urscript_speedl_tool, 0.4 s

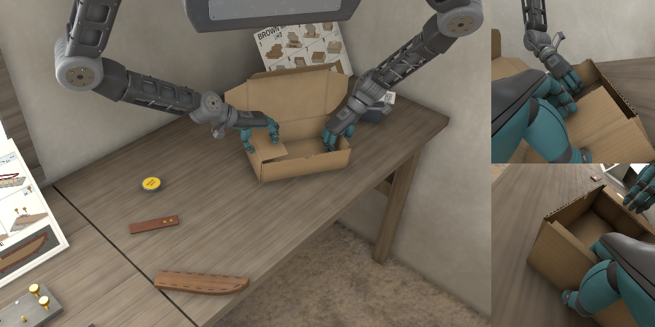R 298 951 1199, 0 100 -1, -90 0 -43, 4, tips 17 40 122, 20 59 124, 4 58 124, -12 56 120. L 60 878 1126, 31 94 11, -90 33 -28, 57, tips 14 -9 124, 21 -82 125, 4 -82 125, -13 -82 121. Base. Camera 966, 1 65 76, 100 -1 0

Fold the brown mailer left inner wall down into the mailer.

speedl(in_tool([0.000, 0.000, 0.000, 0.00, 0.00, 0.00]), a=5) # right
rq_move(255) # right
set_thumb([0.000, 0.000, 0.000]) # right
set_index([0.000, 0.000, 0.000]) # right
set_middle([0.000, 0.000, 0.000]) # right
set_ring([0.000, 0.000, 0.000]) # right
speedl(in_tool([-0.003, 0.015, 0.025, -0.38, 0.01, -0.01]), a=5) # left
rq_move(109) # left
set_thumb([0.000, -0.004, 0.001]) # left
set_index([0.000, 0.000, 0.000]) # left
set_middle([0.002, -0.004, 0.002]) # left
set_ring([0.000, 0.000, 0.000]) # left
set_base([0.000, 0.000, 0.000])
